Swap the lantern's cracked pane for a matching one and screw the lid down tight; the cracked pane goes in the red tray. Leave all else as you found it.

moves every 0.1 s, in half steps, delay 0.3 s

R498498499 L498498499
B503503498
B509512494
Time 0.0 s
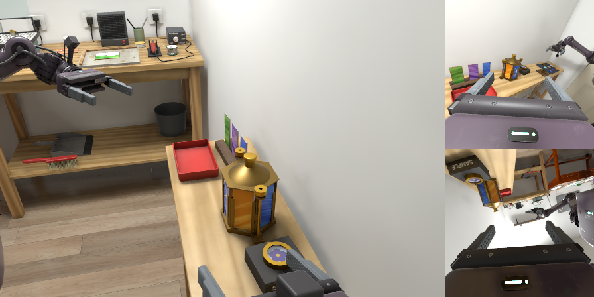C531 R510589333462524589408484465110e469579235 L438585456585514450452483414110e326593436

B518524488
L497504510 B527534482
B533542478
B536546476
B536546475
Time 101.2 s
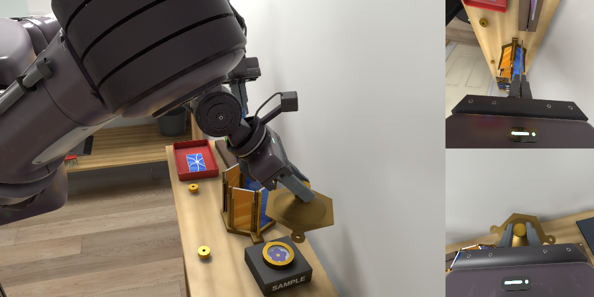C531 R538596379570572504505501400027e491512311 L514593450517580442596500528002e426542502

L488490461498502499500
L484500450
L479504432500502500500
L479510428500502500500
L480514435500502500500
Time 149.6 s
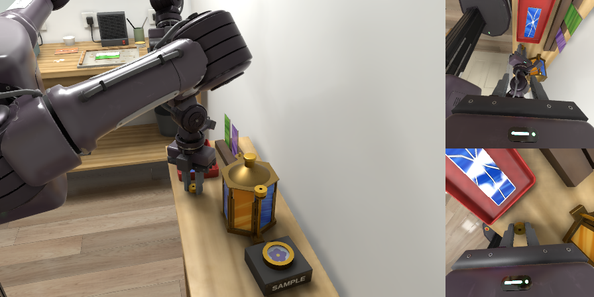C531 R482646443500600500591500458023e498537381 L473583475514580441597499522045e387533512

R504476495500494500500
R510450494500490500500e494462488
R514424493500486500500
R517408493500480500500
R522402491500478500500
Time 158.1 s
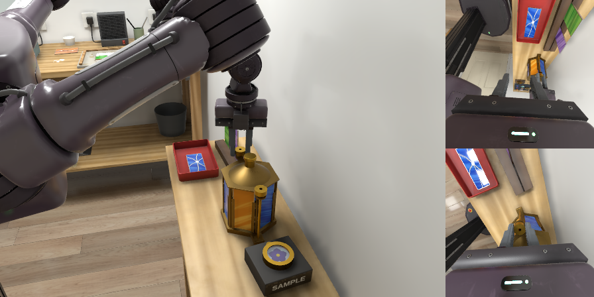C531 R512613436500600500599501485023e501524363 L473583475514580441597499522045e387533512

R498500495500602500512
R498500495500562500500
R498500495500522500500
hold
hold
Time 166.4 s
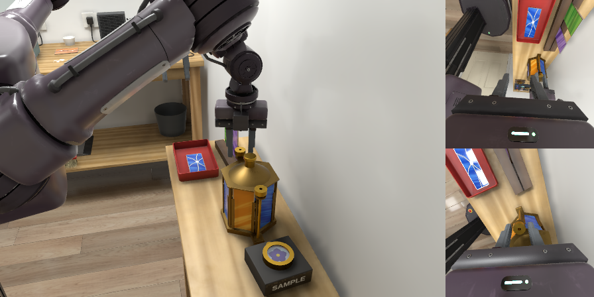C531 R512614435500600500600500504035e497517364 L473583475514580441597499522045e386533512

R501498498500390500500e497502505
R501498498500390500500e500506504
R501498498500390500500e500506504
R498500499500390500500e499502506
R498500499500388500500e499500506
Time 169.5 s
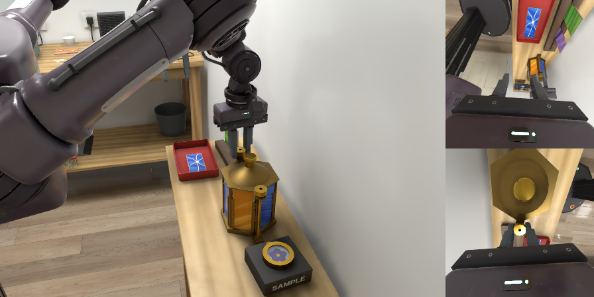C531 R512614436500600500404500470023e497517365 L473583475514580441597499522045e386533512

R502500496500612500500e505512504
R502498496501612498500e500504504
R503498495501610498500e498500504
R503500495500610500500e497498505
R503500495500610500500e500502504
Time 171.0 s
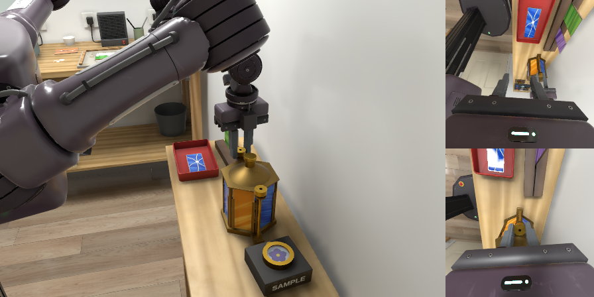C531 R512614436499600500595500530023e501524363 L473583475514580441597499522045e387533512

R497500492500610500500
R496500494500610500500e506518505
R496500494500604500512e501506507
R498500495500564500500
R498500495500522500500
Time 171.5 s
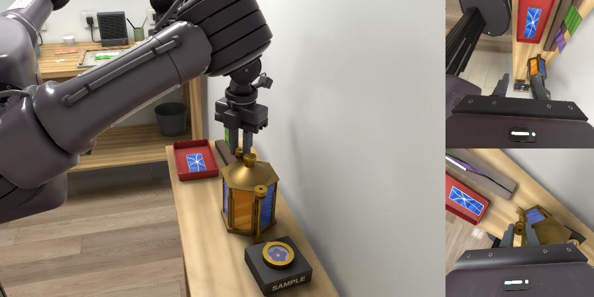C531 R512614436500600501574501432023e502525363 L473583475514580441597499522045e386533512

hold
R498498495
hold
R497498496500492500500
R497500496500454500500
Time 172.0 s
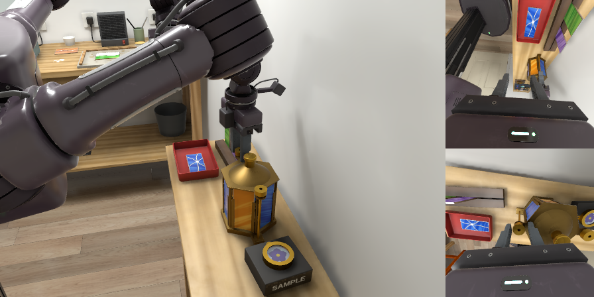C531 R512614435500600501542500409035e503526363 L473583475514580441597499522045e386533512

R499500497500412500500e486480511
R499500497500392500500
R499498497500390500500
R500498496500390500500e481474513
R502498496500390500500
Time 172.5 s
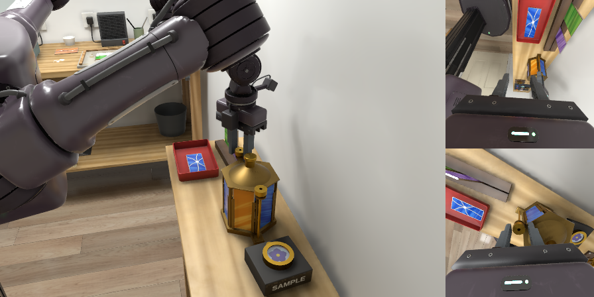C531 R512614435500600500577500436035e501523363 L473583475514580441597499522045e386533512

R501498498500388500500
R499498497500390500500e477474516
R499498497500390500500e482480514
R499498497500390500500e491494509
R501500498500390500500e497502507
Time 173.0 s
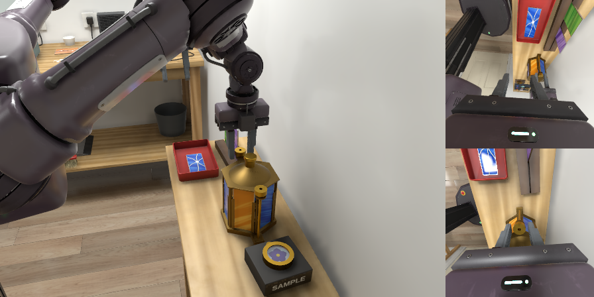C531 R512614435499600500594501535035e496516365 L473583475514580441597499522045e386533512

R501500498500390500500e500504504
R499498497500390500500e503504504
R499498497500390500500e500502504
R499498497500390500500e499502506
R498498499500388500500e500504504
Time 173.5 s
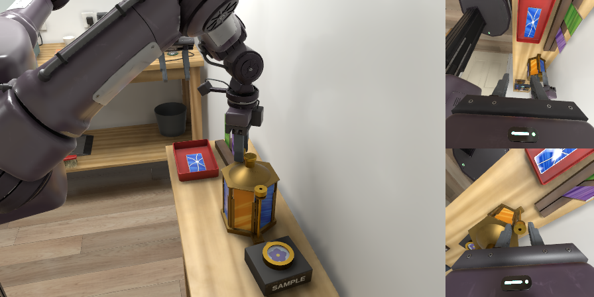C531 R512614435500600499517501599035e494513367 L473583475514580441597499522045e387533512

R498500499500390500500
R499500497500390500500e496500505
R496498498502390501500e504506502
R497498496502390501500e504506502
R499498497500390500500e500502504
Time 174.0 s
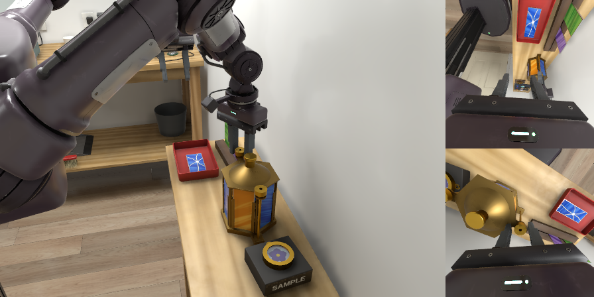C531 R512614436500600499423501564035e493513367 L473583475514580441597499522045e386533512

R499498497500390500500e499502506
R496498498500388500500e500504504
R497498496500388500500e501504503
R498498495500390500500e501502503
R498500495500398500465e503504504
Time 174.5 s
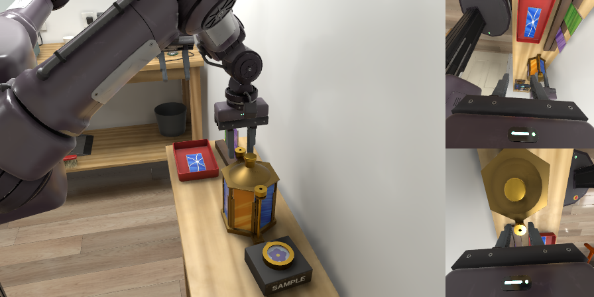C531 R512614436500600500406500465035e493512367 L473583475514580441597499522045e387533512

R497500496500434500500
R499498497500474500500
R499498497
hold
hold
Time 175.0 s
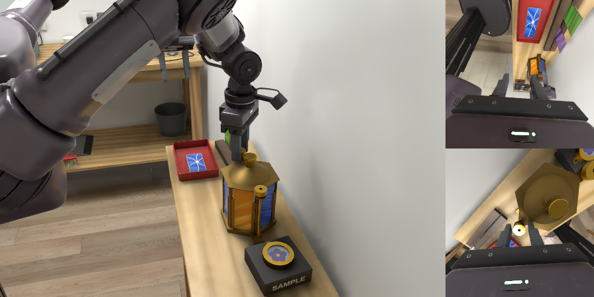C531 R512614436500600500461500408035e493512366 L473583475514580441597499522045e386533512

hold
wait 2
R497500496500548500500
R499500497500594500500
R499500497500610500500
R499500497500610500500
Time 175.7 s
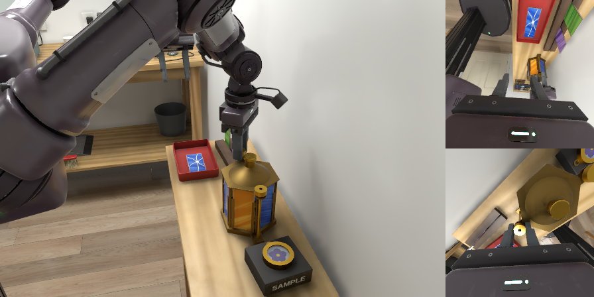C531 R512614436500600500462500408023e493512366 L473583475514580441597499522045e386533512

R501500498500610500500
R501500498501610498500
R501500498501612498500
R502500496501612498500e511522501
R504500497501610498500e503508504
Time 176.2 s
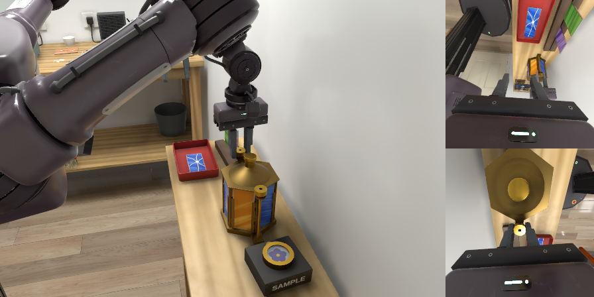C531 R512614436500600499402500479023e498519365 L473583475514580441597499522045e386533512

R504500497501610498500e500502504
R504500497501612498500e500504504
R504500495501612498500e501504503
R504500495501612498500e501506503
R503500495501612498500e499500502
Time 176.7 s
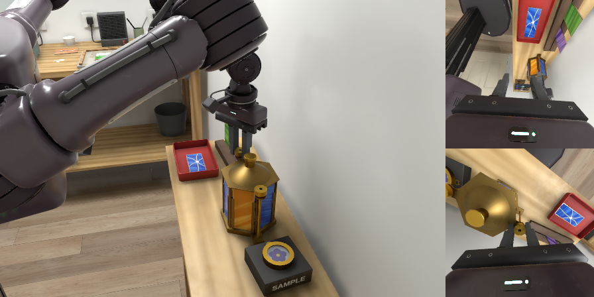C531 R512614436500600499433500574023e501524364 L473583475514580441597499522045e386533512

R503500493501610498500e500502504
R503500493501610498500e500502504
R503500493499612497500e498500504
R502500492498612499500e500502504
R502500492500612500500e498500504
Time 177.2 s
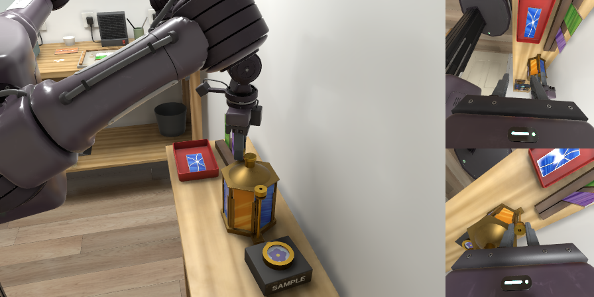C531 R512614436499600500530500595023e501524364 L473583475514580441597499522045e387533512

R502500492500610500500e501504503
R500500491498610499500e500504504
R500500491498612499500e499504506
R499500493498612499500e499502506
R499500493500610500500
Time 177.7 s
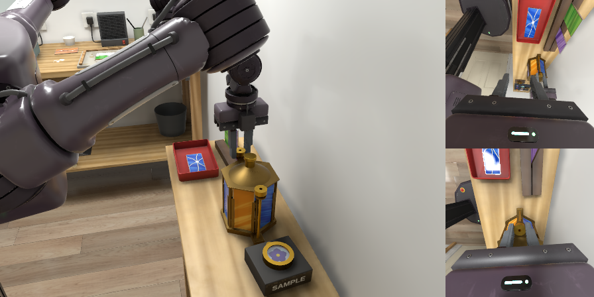C531 R512614436499600501598501521023e502524363 L473583476514580441597499522045e387533512

R499500493500610500500e502508505
R499500493500604500512e497500507
R499500493500566500500
hold
hold
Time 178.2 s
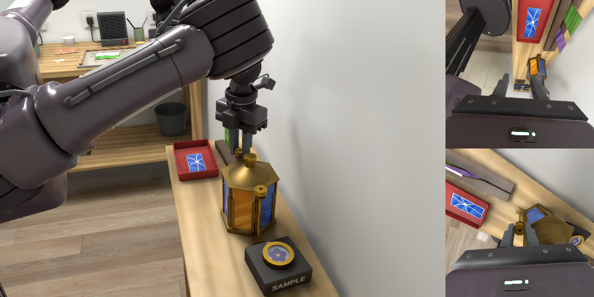C531 R512614436500600501567501426023e502525363 L473583475514580441597499522045e386533512

R497498496500492500500
R497498496500454500500
R499500497500412500500
R499500497500392500500e483474512
R499498497500388500500
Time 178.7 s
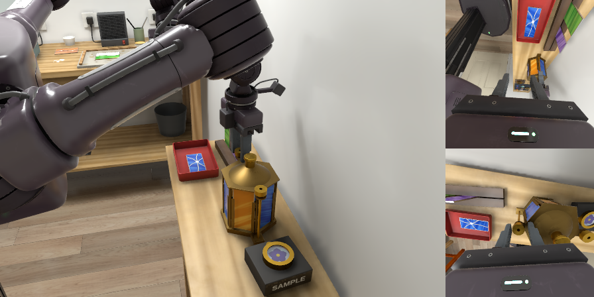C531 R512614435500600501545501411035e502525363 L473583475514580441597499522045e387533512

R500498496500390500500
R500498496500390500500e481476513
R501498498500390500500
R501498498500390500500
R499498497500390500500
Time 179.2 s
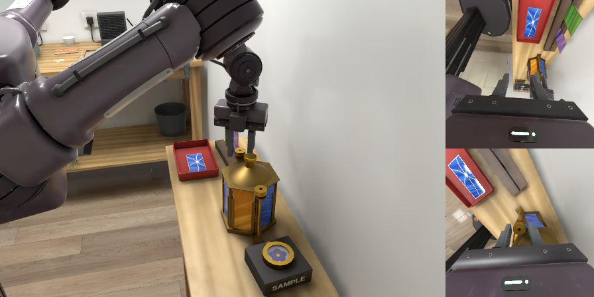C531 R512614435499600500599501485035e499519364 L473583475514580441597499522045e386533512

R499498497500390500500e489492508
R499498497500388500500e497500507
R501500498500390500500e502504505
R501500498500390500500
R499500497500390500500e497500507
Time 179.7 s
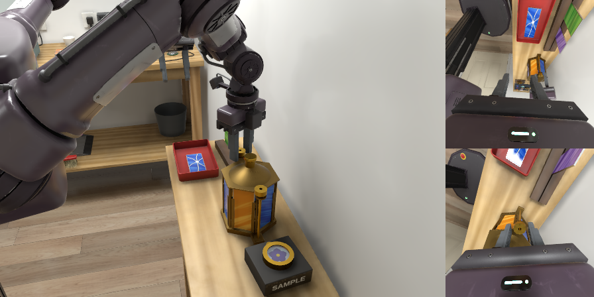C531 R512614435499600499563501578035e494513366 L473583475514580441597499522045e387533512

R498498499502388501500e504506502
R498498499502390501500e504506502
R499498497500390500500e499504506
R497498496500396500500e499504506
R498498499500436500500
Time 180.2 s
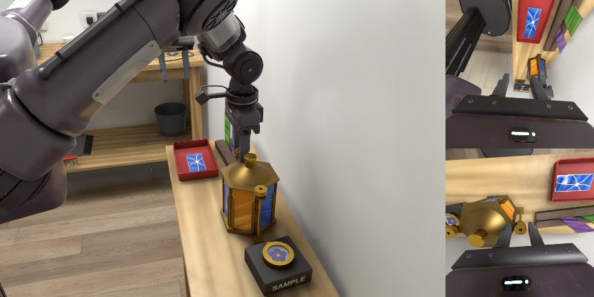C531 R512614436500600499464501593035e493513367 L473583475514580441597499522045e386533512

R498500499501478498500
R499500497
R500498496502500501465
hold
hold
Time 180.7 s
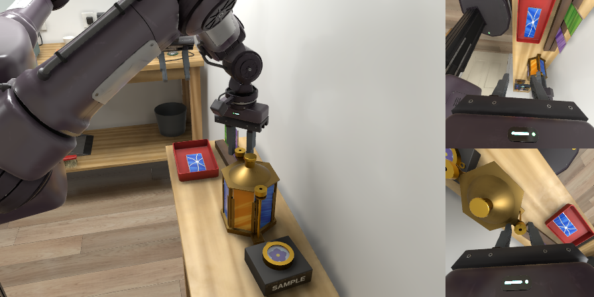C531 R512614436501600499412501548035e493513367 L473583475514580441597499522045e386533512

hold
hold
hold
R500498496500508500500
R500498496500548500500
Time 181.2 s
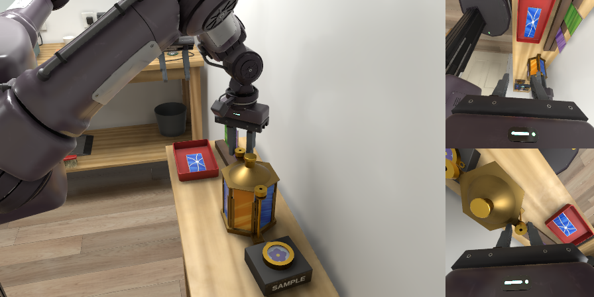C531 R512614436500600500412500547027e493513367 L473583475514580441597499522045e386533512

R500498496500588500500
R501498494500606500500
R501500494500610500500
R501500494500612500500
R499500493500612500500e514526502
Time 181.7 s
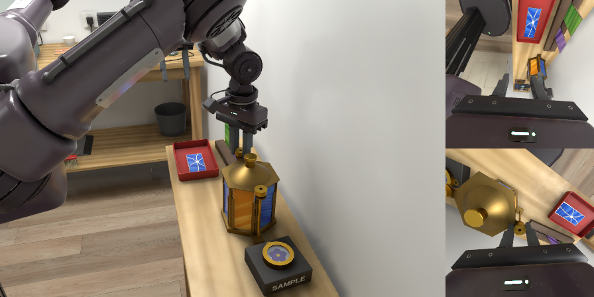C531 R512614436500600500433500574024e496516366 L473583475514580441597499522045e386533512

R499500493500610500500
R499500493500610500500e510522503
R499500493500612500500e505512504
R497500492500610500500e500502504
R497500492500610500500e500504504
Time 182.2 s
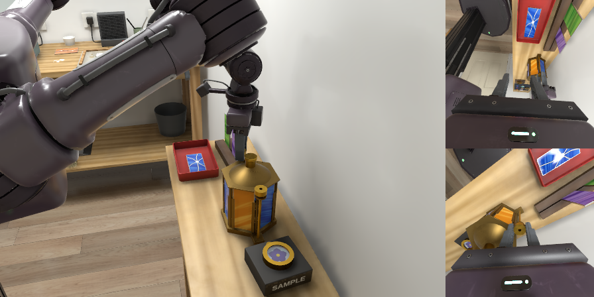C531 R512614436500600500531500595024e501523364 L473583475514580441597499522045e386533512

R497500492500610500500e497500505
R497500492500610500500e499502506
R497500492499610502500e499502506
R496500494499612502500e501508507
R496500494500608500500e499504506
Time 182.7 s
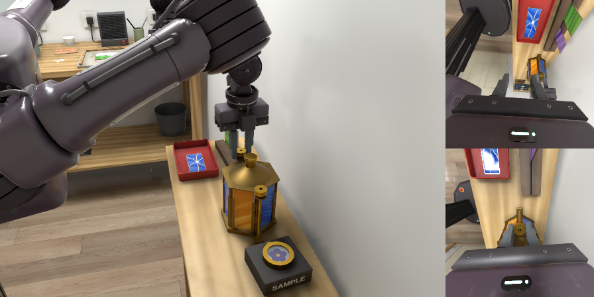C531 R512614436500600501598500521024e502524363 L473583475514580441597499522045e386533512

R497500496500590500500
R499498497500566500500
R501500498500536500500
R501500498500512500500
hold
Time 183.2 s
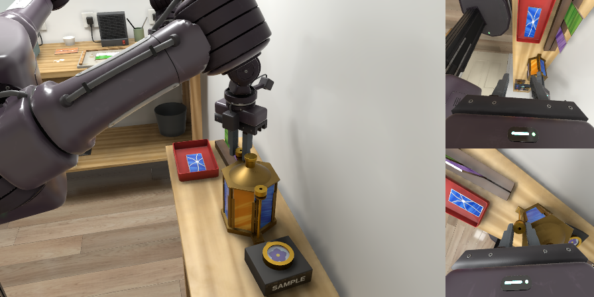C531 R511614435500600500573500432025e502525363 L473583475514580441597499522045e387533512

hold
R499500497500524500500
R499500497500544500519e502506501
R500500496500534500500
R500500496500516500500
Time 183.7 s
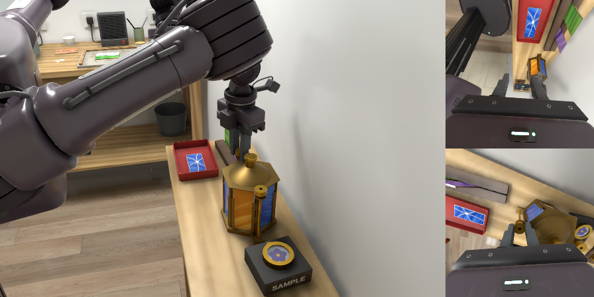C531 R511614435500600500561500421023e503526363 L473583475514580441597499522045e387533512

hold
hold
hold
R501500494
hold
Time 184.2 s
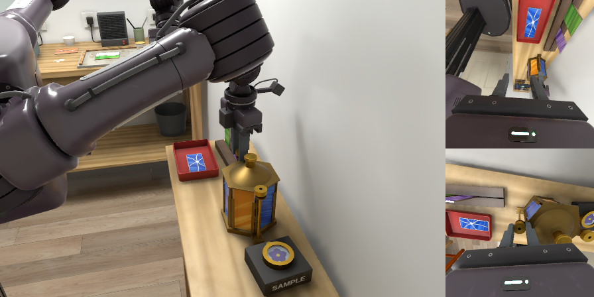C531 R511614435500600500543500410030e503527363 L473583475514580441597499522045e387533512

hold
R501500494500456500493
R501500494500412500500
R503502495501396498500e487478509
R501502498500394500500
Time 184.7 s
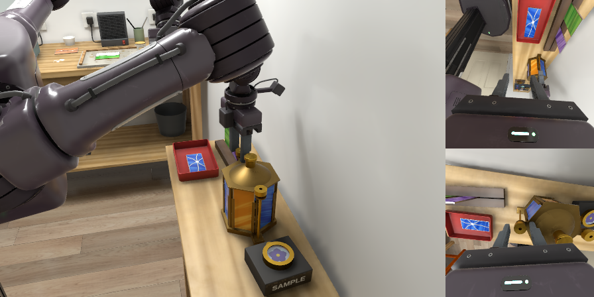C531 R511614436499600500546501411042e503527363 L473583475514580441597499522045e386533512

R498498499500396500500
R496498498500396500500e481474511
R497498496500396500500
R497498496500396500500
R499498497500396500500e481478513
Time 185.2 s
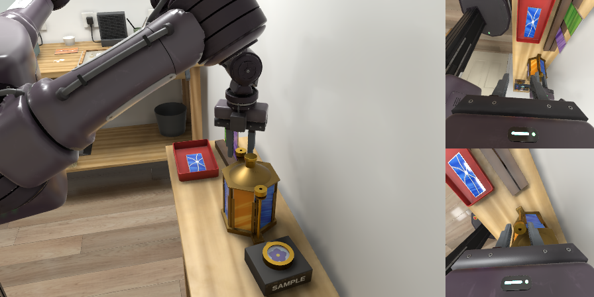C531 R512615435499600500599501487035e500521364 L473583475514580441597500522045e387533512

R499498497502396501500
R499498497502398501500
R500500496500404500500e489492510
R499498497501440498500
R499498497501480498500
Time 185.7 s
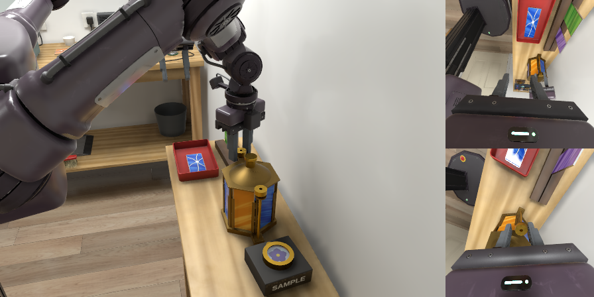C531 R511615435499600500565501576035e495514366 L473583475514580441597499522045e386533512

hold
R499500497500500500465
hold
hold
hold
hold
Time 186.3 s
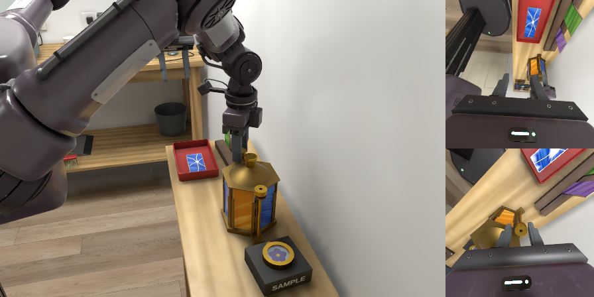C531 R512615435500600499534500594035e493512367 L473583475514580441597499522045e387533512

hold
R497498492500508500500
R497498492500542500500
R496498494500578500500
R496498494499598502500
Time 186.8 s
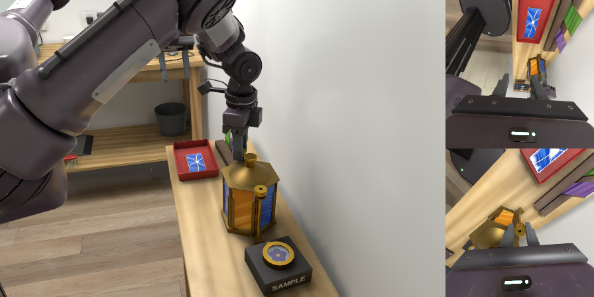C531 R512615436500600500534500594024e493513367 L473583476514580441597499522045e386533512

R497500492499602502500e519528498
R497500492499600502500
R497498492500598500500
R496498494500600500500
R494500495499596502500e512524503
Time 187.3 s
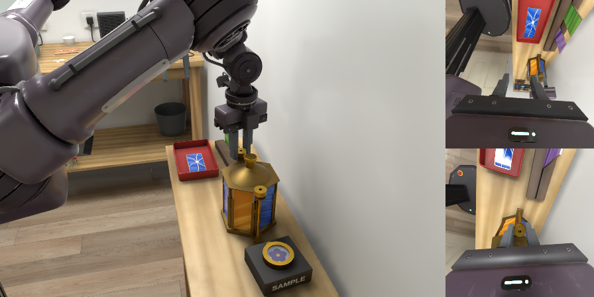C531 R512615436500600500589500546024e497517365 L473583475514580441597499522045e386533512

R495500496499578502500e506516505
R495500497500552500500
R495500497500528500500
hold
hold
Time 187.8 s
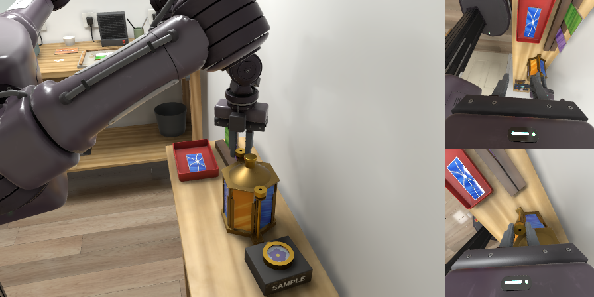C531 R512614435500600500595500469024e501523363 L473583475514580441597499522045e386533512

hold
R495500497499528502500
R495500497501546503518e503508504
R495500497502536501500
R495500497500518500500
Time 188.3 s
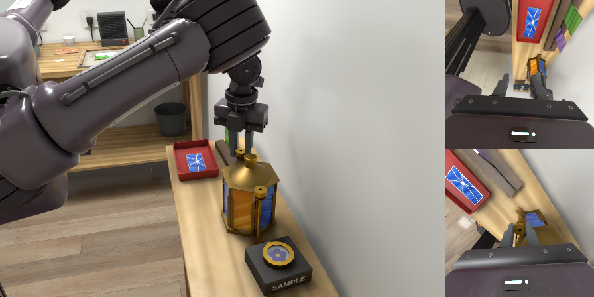C531 R512615435500600500592500461024e501524363 L473583475514580441597499522045e386533512

hold
hold
hold
hold
R500498496
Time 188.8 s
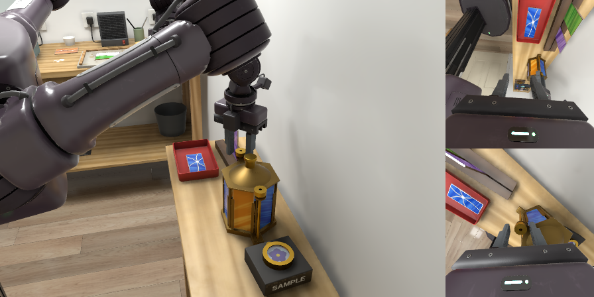C531 R511615435500600500582500442042e502525363 L473583475514580441597499522045e386533512

hold
hold
hold
R499472497e490482502
R499446493500496500503e479456499
R503438479500482500500e478450485
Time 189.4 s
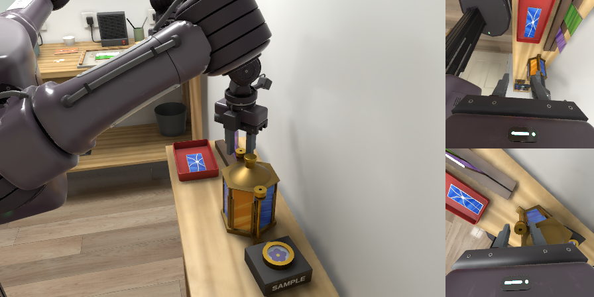C531 R512615435500600500581500442042e502525363 L473583475514580441597499522045e386533512

R505442467500468500500e484460473
R508450460500464500500e487468467
R508460455500462500500
R510472452500462500500
R509484449500462500500
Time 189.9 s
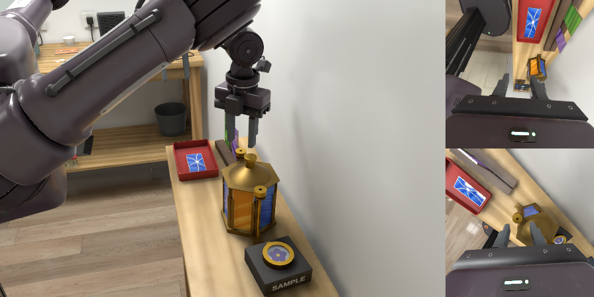C531 R512603432500600500588500453042e498515359 L473583475514580441597499522045e386533512

R511498445500462500500
R512508442500464500500
R511512439500464500500e499496460
R512514437499462502500e497494461
R511514439500462500500
